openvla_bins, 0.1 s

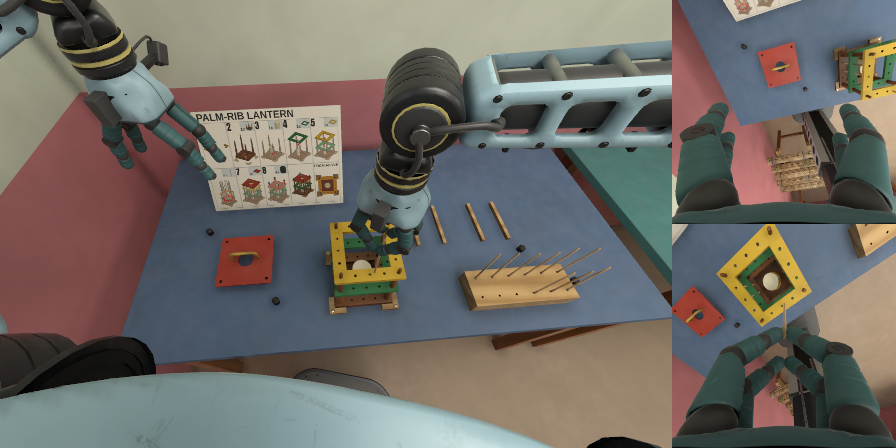R 71 21 413, -1 55 83, 87 42 -27, 1, tips 19 -8 132, 19 9 131, -19 8 131, -19 -7 131. L -248 -100 407, 0 55 84, 99 14 -10, 112, tips 19 66 131, 19 -66 131, -19 -66 131, -19 66 131. Base. Camera 720, 0 -55 -84

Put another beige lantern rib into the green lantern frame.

126 129 128 128 128 128 0 128 128 128 128 128 128 128 128 128 128 128 128 128 128 128 128 128 128 255 128 128 128 128 128 128 128 128 128 128 128 128 128 128 128
